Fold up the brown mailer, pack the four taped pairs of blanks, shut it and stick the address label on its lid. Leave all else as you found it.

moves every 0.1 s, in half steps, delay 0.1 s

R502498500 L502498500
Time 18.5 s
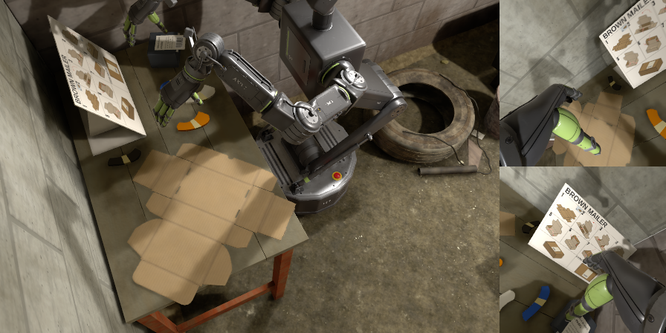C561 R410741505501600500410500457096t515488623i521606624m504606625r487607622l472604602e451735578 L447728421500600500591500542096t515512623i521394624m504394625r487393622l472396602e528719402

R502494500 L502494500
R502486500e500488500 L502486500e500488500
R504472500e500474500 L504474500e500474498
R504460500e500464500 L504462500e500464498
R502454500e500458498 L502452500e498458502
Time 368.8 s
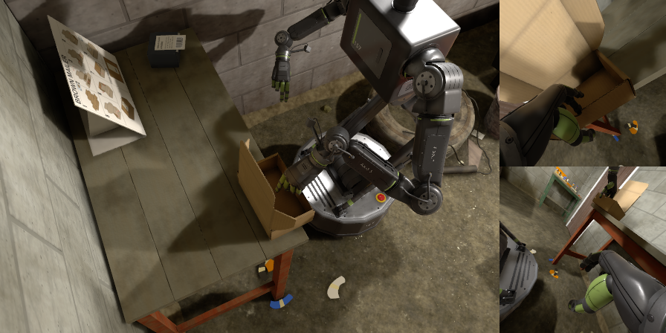C561 R528845529497593463492463408070t515504624i524589625m506589626r490540566l479539559e589770581 L529787392496600498588504547050t515487624i524398625m506447626r490460566l479461560e617767372

Lt500492500i500503501m500502498r500500498l500500498
Lt500495500i500503500m500502500r499500500l501500500
Lt500495500i500502500l500500501
Lt500496500i500500499r500500501l500500501
hold
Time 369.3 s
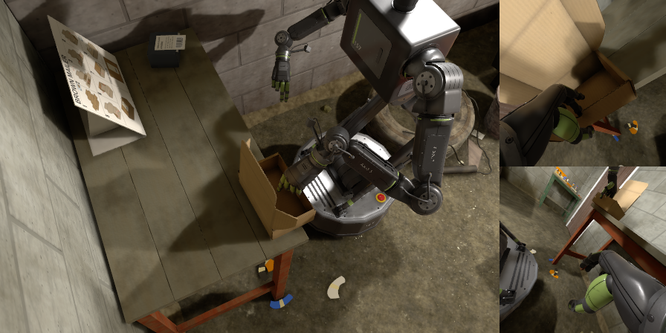C561 R528845529497593463492463408070t515504624i524589625m506589626r490540566l479539559e589770581 L529787392496600498588504547038t515480624i523404627m506449625r490460566l478461560e617767372

Lt500496500
Lt500496500
Lt500496500i501492498
Lt500496500
Lt499496500
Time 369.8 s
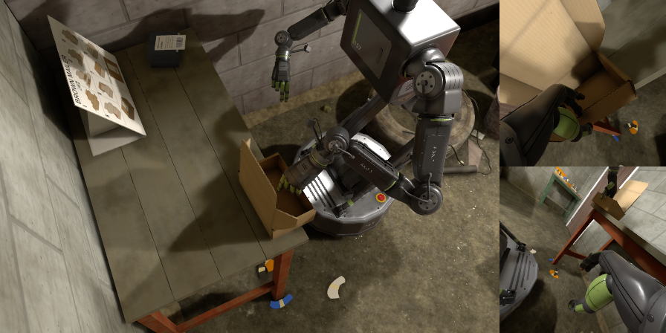C561 R528845529497593463492463408070t515504624i524589625m506589626r490540566l479539559e589770581 L529787392496600498588504547035t516474624i524399626m506449625r490460566l478461560e617767372

Lt499496500i500497499
Lt500496500
Lt500496500
Lt500497500
Lt500497500
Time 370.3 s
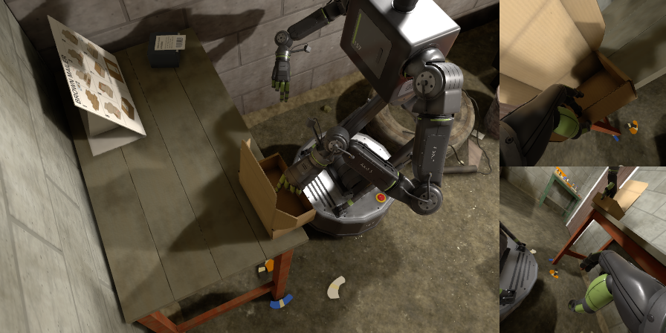C561 R528845529497593463492463408070t515504624i524589625m506589626r490540566l479539559e589770581 L529787392496600498588504547030t515469624i524397625m506449625r490460566l478461560e617767372

Lt500497500
Lt500497500
Lt500497500
Lt500497500
Lt500498499i500501500m500502499r500500499
Lt500494498i500503501m499504498r500500497l501500498
Lt501491496i500504501m499506497
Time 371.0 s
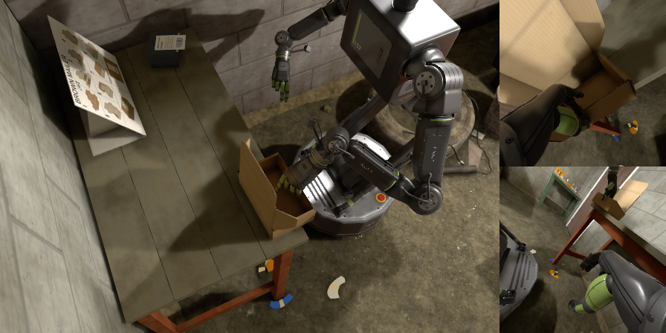C561 R528845529497593463492463408070t515504624i524589625m506589626r490540566l479539559e589770581 L529787392496600498588504547026t515465624i524400626m506449625r490460566l478461559e617767372

Lr500500497l501500497
Lm500506497r500500497
Lt500494498r500500497l500500498
Lr500500497l500500498
Lr500500497l500500498
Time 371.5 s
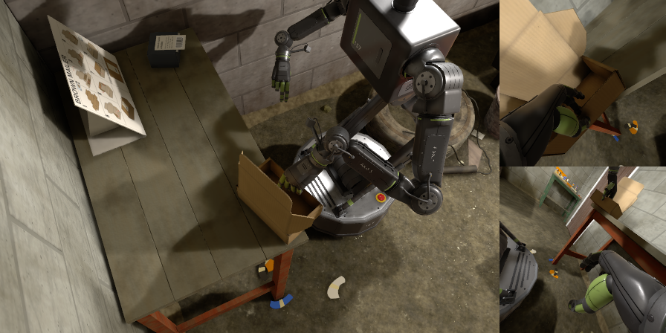C561 R528845529497593463492463408070t515504624i524589625m506589626r490540566l479539559e589770581 L529788392496600498588504547021t516462623i524402627m506451625r490460561l479461556e617767372

Ll500499498
Lr500499497l500499498
Ll500499498
Ll500499498
Lt498496499r499499499
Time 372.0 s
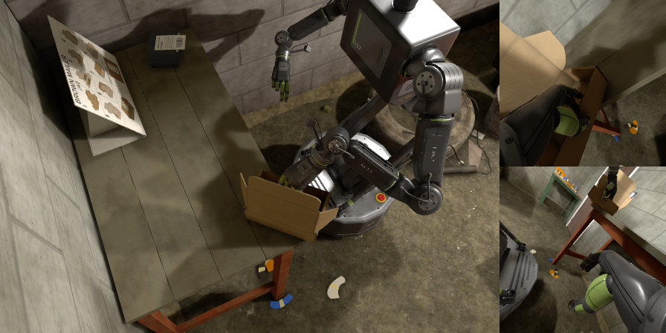C561 R528845529497593463492463408070t515504624i524589625m506589626r490540566l479539559e589770581 L529788392496600498588504547020t517462623i524402627m506452624r490459557l478459552e617767372

Ll500499499
Lr499499499
Lr500499499
Lt498495498i500501500r500498499
hold
Lm499505497
hold
hold
Lm500505498
hold
hold
hold
hold
hold
Lt497495498
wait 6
L488498494500510500500
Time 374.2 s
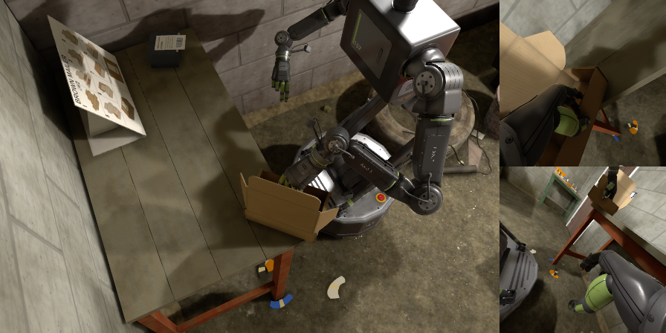C561 R528845529497593463492463408070t515504624i524589625m506589626r490540566l479539559e589770581 L529787392496600498588504547019t516462623i524403627m507452625r490457556l478458551e617767372

L476498490500518500500
L470500488500522500500
L470500488500522500500t496496499
L470500490500522500500
L468500492502522500500
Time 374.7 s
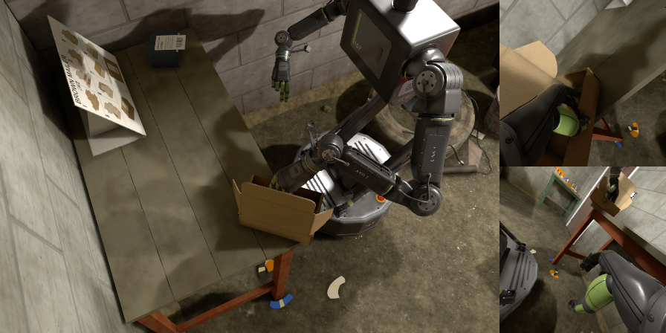C561 R528845529497593463492463408070t515504624i524589625m506589626r490540566l479539559e589770581 L521788389497600499596504529019t517462623i524403627m507452624r490457556l478458551e614764369

L466498492502522500500
L464498490500520500500
L462500492500520500500
L462500496500518500500
L476498498500510502500
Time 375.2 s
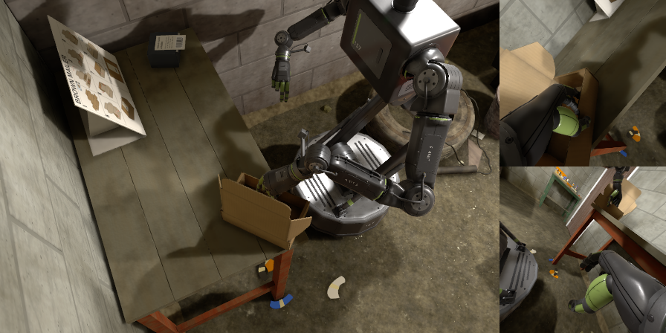C561 R528845529497593463492463408070t515504624i524589625m506589626r490540566l479539559e589770581 L511788387497600500599503510019t517462623i524403627m507452624r490457556l478458551e607762369

L492498498500504502500
L502498498
hold
hold
hold
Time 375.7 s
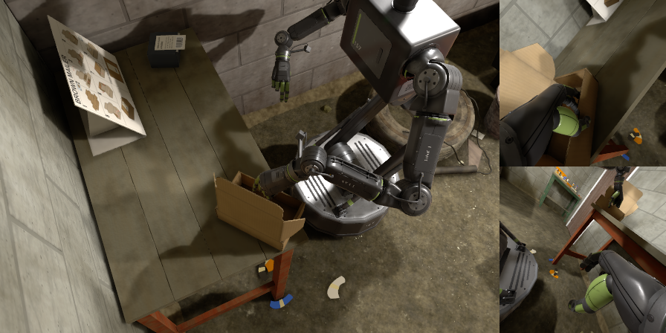C561 R528845529497593463492463408070t515504624i524589625m506589626r490540566l479539559e589770581 L510787387496600500600504508019t517462623i524403627m506452624r490457556l478458551e606762369

Lt497498499m499502499
Lt500499500m500501500
L500500500500492500500t500501500m500499500
L496500498500478500500i500503500
L494498498500468500500i500505500
L494498498500466500500i500508499
L496498498500466500500i500508499
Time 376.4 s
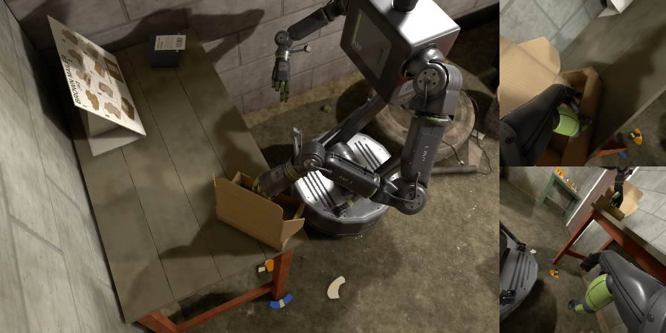C561 R528845529497593463492463408070t515504624i524589625m506589626r490540566l479539559e589770581 L509787387496600499596504529018t518463623i524409627m506451625r490457556l478458551e604764372

L496498498500466500500i500509499
L494498498500466500500i500509500
L494498498498466500500t499499500i500510500
L496498498498474500500i500510500
L498498500500488500500i500510499
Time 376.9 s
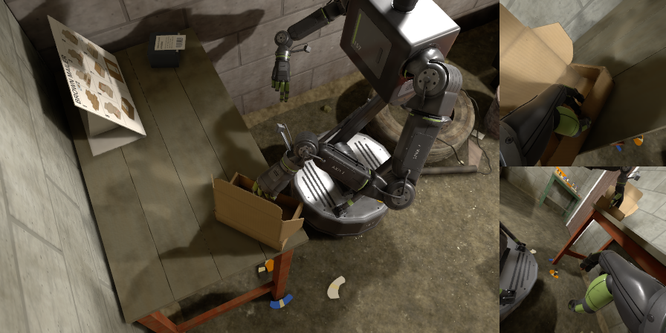C561 R528846529497593463492463408070t515504624i524589625m506589626r490540566l479539559e589770581 L508787386496600498583504556011t517463624i524424626m506451625r490457556l478458551e598768377

L500500498t499499499i500509499
L502500498i500508499
hold
hold
Lm501501499
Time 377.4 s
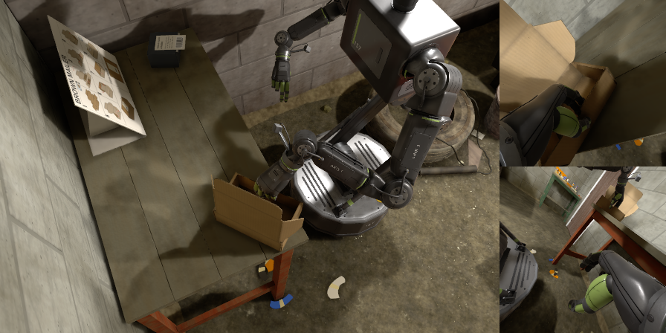C561 R528846529497593463492463408070t515504624i524589625m506589626r490540566l479539559e589770581 L508787386497600498582504557006t517463623i523435625m507451625r490457556l478458551e598768377

hold
hold
Lt499498500
Lm499502499
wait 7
Lt500499499m499503499
Lt500499500
hold
Lt500499500
hold
